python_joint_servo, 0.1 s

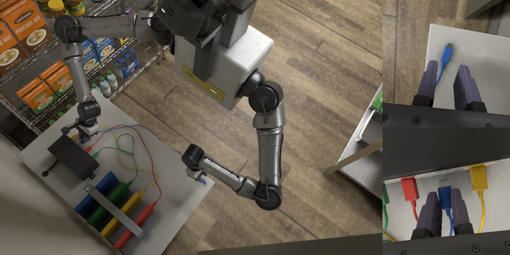R joints 80 57 -119 108 -143 45 -101, 506 -325 63, 47 1 -88, 1 -100 0, 17. L joints 37 41 -79 127 41 -114 171, 298 198 54, 0 36 -93, 100 1 0, 26. Torso joints 451. Base. Camera 629 298 1267, -37 -21 -91, -63 78 7
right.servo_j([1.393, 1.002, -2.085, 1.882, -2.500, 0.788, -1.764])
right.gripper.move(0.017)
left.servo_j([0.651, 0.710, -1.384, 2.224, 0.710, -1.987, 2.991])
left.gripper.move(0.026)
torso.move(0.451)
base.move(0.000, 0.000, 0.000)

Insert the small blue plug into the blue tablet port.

right.servo_j([1.396, 0.992, -2.084, 1.864, -2.486, 0.781, -1.774])
right.gripper.move(0.000)
